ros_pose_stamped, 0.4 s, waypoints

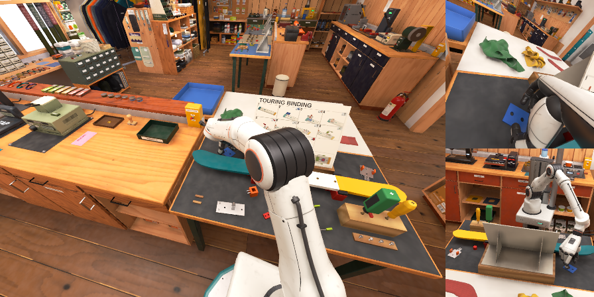R 654 400 28, 6 13 -99, 89 -45 0, 33, tips 22 29 161, 22 104 162, 9 62 105, -14 57 93, -30 55 85. Base. Camera 18 187 699, 66 25 -70, 36 -93 0
pose: {position: {x: 0.6542, y: 0.4000, z: 0.0275}, orientation: {x: -0.848, y: -0.525, z: -0.059, w: 0.038}}
gripper: {position: 0.0330}
thumb: {thumb_x: 0.0218, thumb_y: 0.0289, thumb_z: 0.1610}
index: {index_x: 0.0219, index_y: 0.1045, index_z: 0.1624}
middle: {middle_x: 0.0089, middle_y: 0.0618, middle_z: 0.1053}
ring: {ring_x: -0.0140, ring_y: 0.0567, ring_z: 0.0933}
little: {little_x: -0.0299, little_y: 0.0552, little_z: 0.0846}
base: {forward: 0.0000, left: 0.0000, turn_left: 0.000}

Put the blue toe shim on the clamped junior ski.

pose: {position: {x: 0.6544, y: 0.4009, z: 0.0053}, orientation: {x: -0.851, y: -0.521, z: -0.058, w: 0.037}}
gripper: {position: 0.0329}
thumb: {thumb_x: 0.0222, thumb_y: 0.0287, thumb_z: 0.1610}
index: {index_x: 0.0216, index_y: 0.1044, index_z: 0.1624}
middle: {middle_x: 0.0088, middle_y: 0.0618, middle_z: 0.1054}
ring: {ring_x: -0.0140, ring_y: 0.0567, ring_z: 0.0934}
little: {little_x: -0.0296, little_y: 0.0553, little_z: 0.0847}
base: {forward: 0.0001, left: 0.0000, turn_left: 0.000}
